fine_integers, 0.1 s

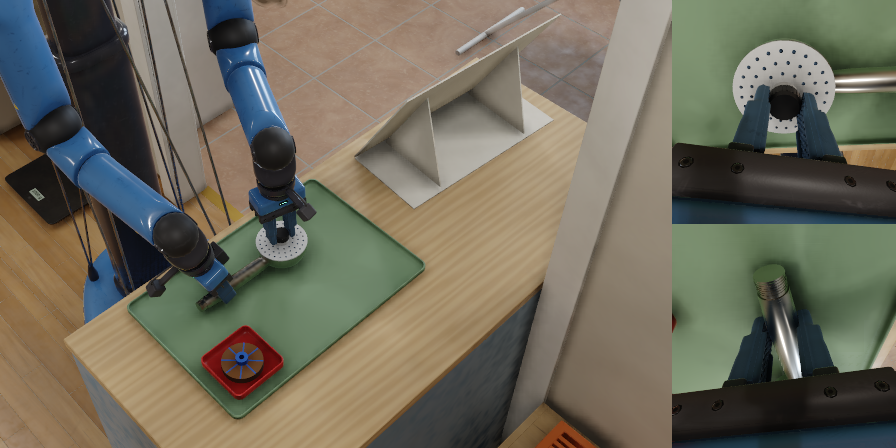R 447 -119 24, 0 30 -95, -100 1 0, 27. L 446 32 66, 0 0 -100, -24 -97 0, 29. Base. Camera 1335 -650 1379, -48 44 -76, 69 72 -1
44658,-11868,2383,-20488,20582,3161,2717,44552,3168,6559,-31169,3739,41,2867,0,0,0

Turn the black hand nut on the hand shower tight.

44676,-11873,2354,-20580,20500,3177,5017,44568,3163,6531,-31158,3829,42,4977,7,0,3
